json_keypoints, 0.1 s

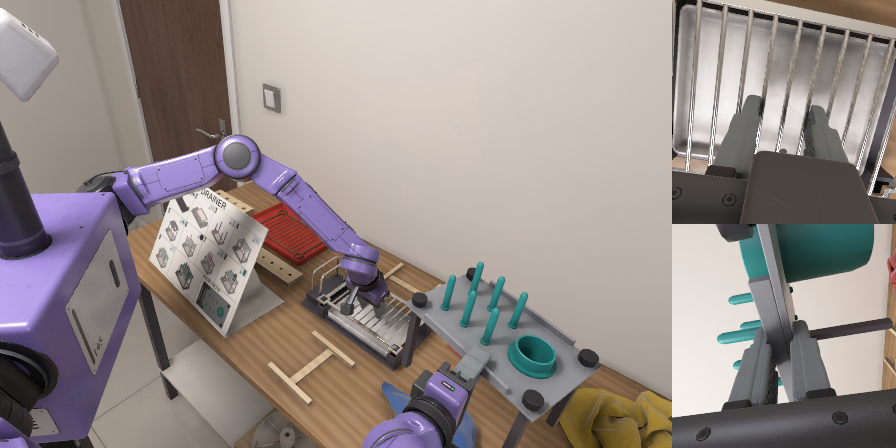R 718 -170 1172, 77 64 0, 0 0 -100, 16. L 654 197 930, 27 22 -94, 64 -77 0, 39. Base. Camera 426 -555 1691, 13 82 -55, 99 -13 4
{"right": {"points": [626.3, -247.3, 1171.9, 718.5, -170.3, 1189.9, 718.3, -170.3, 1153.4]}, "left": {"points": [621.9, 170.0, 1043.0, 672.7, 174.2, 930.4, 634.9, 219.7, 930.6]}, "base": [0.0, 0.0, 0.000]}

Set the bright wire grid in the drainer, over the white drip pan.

{"right": {"points": [624.6, -247.5, 1172.4, 716.5, -170.6, 1184.8, 716.7, -170.3, 1164.8]}, "left": {"points": [619.7, 170.1, 1028.3, 668.4, 177.4, 915.9, 635.7, 216.6, 915.9]}}
